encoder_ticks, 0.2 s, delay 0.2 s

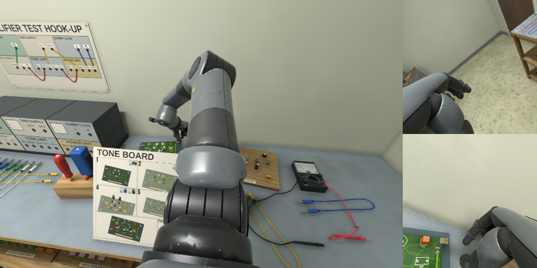R joints -2 115 -54 72 -90 47 -84, 247 -789 68, -3 -3 -100, -36 -93 4, 5, tips 16 31 123, 25 62 125, 6 43 75, -13 40 67. L joints 55 74 -21 121 72 -96 51, 556 242 384, 0 0 -100, -100 0 0, 96, tips 17 13 122, 29 -106 123, 6 -107 125, -18 -107 121. Torso joints 686. Base. Head -83 35. Camera 61 -87 608, 10 -81 -58, -99 -12 0
2028,3356,1430,2870,1025,2579,1093,5,16,31,123,25,62,125,6,43,75,-13,40,67,2675,2886,1803,3426,2867,956,2630,96,17,13,122,29,-106,123,6,-107,125,-18,-107,121,686,0,0,2048,1103,2451

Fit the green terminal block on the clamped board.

2017,3492,1242,3034,1103,2439,1211,5,16,31,123,25,62,125,6,44,74,-13,40,66,2674,2886,1804,3427,2867,956,2630,96,17,13,122,29,-106,123,6,-107,125,-18,-107,121,686,0,0,2048,1104,2452
